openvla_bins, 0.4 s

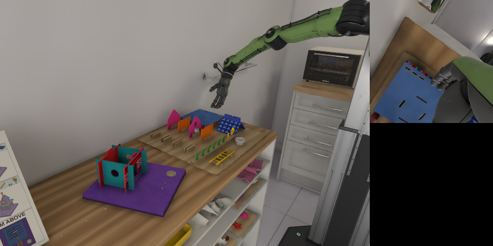R 148 -133 1444, -59 58 -56, 18 77 62, 89, tips 15 -5 124, 21 99 126, 4 99 125, -12 99 122. Base. Camera 1439, 3 -92 -39

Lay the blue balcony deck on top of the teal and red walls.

128 134 131 128 128 127 235 128 128 128 128 128 128 128 128 128 128 128 128 128 128 128
